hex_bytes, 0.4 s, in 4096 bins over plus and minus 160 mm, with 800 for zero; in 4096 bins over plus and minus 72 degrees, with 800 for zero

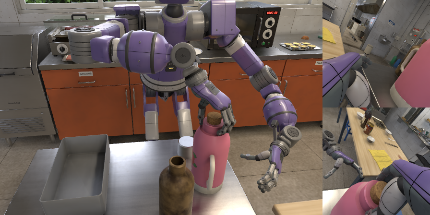R 155 393 572, 0 100 -1, 84 0 -54, 55, tips 14 11 124, 21 82 125, 4 81 125, -13 74 122. L 299 590 585, -91 40 -9, -3 14 99, 96, tips 15 31 112, 21 -123 112, 4 -124 113, -13 -125 110. Base. Camera 633, 0 50 86, 100 0 0

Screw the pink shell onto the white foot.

7FC8028047FB809CC2929800800800800800800800800800800800800800800800800800800000800800800800800800800800800800800800800800800
